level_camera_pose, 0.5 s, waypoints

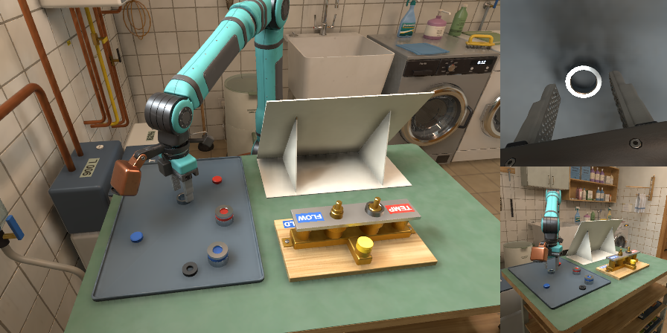R -179 526 630, 0 100 0, 66 0 -75, 52. Base. Camera 1392, 0 58 82, 100 0 0
R455632408500600500566500425052 B500500500

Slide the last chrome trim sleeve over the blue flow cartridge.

R455636407
